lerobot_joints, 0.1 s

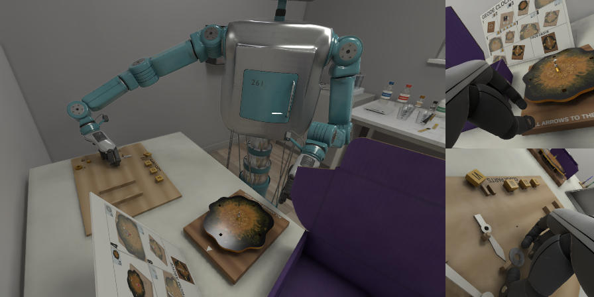R joints 43 61 -53 36 124 -77 -114, 395 -543 804, 1 2 -100, 36 93 3, 22, tips 17 21 106, 17 72 108, 7 43 74. L joints 9 14 -23 117 10 -60 25, 473 95 877, 21 -30 -93, -96 12 -25, 5, tips 15 -32 124, 16 -61 125, 6 -44 75. Torso joints 338. Base. Camera 953 16 1288, -85 -18 -50, -24 97 5
{"right_j1.pos": 43.2, "right_j2.pos": 61.2, "right_j3.pos": -53.0, "right_j4.pos": 36.3, "right_j5.pos": 124.3, "right_j6.pos": -76.9, "right_j7.pos": -113.8, "right_grip.pos": 23, "right_thumb_x.pos": 16.8, "right_thumb_y.pos": 21.2, "right_thumb_z.pos": 106.4, "right_index_x.pos": 16.5, "right_index_y.pos": 72.4, "right_index_z.pos": 108.0, "right_middle_x.pos": 6.6, "right_middle_y.pos": 43.4, "right_middle_z.pos": 73.7, "left_j1.pos": 8.9, "left_j2.pos": 14.0, "left_j3.pos": -22.9, "left_j4.pos": 116.9, "left_j5.pos": 9.6, "left_j6.pos": -60.0, "left_j7.pos": 25.4, "left_grip.pos": 5, "left_thumb_x.pos": 14.7, "left_thumb_y.pos": -32.3, "left_thumb_z.pos": 124.0, "left_index_x.pos": 15.5, "left_index_y.pos": -61.3, "left_index_z.pos": 124.9, "left_middle_x.pos": 6.2, "left_middle_y.pos": -43.7, "left_middle_z.pos": 74.5, "t1.pos": 337.6, "forward.pos": 0.0, "left.pos": 0.0, "turn_left.pos": 0.0}

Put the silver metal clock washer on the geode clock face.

{"right_j1.pos": 42.8, "right_j2.pos": 61.2, "right_j3.pos": -52.8, "right_j4.pos": 36.4, "right_j5.pos": 124.6, "right_j6.pos": -76.8, "right_j7.pos": -114.1, "right_grip.pos": 15, "right_thumb_x.pos": 16.8, "right_thumb_y.pos": 26.2, "right_thumb_z.pos": 106.3, "right_index_x.pos": 17.0, "right_index_y.pos": 67.3, "right_index_z.pos": 107.9, "right_middle_x.pos": 6.6, "right_middle_y.pos": 43.4, "right_middle_z.pos": 73.8, "left_j1.pos": 9.0, "left_j2.pos": 14.0, "left_j3.pos": -22.9, "left_j4.pos": 116.9, "left_j5.pos": 9.6, "left_j6.pos": -60.1, "left_j7.pos": 25.4, "left_grip.pos": 6, "left_thumb_x.pos": 14.7, "left_thumb_y.pos": -32.0, "left_thumb_z.pos": 124.1, "left_index_x.pos": 15.3, "left_index_y.pos": -61.8, "left_index_z.pos": 124.9, "left_middle_x.pos": 6.2, "left_middle_y.pos": -43.5, "left_middle_z.pos": 74.5, "t1.pos": 337.4, "forward.pos": 0.0, "left.pos": -0.1, "turn_left.pos": 0.0}
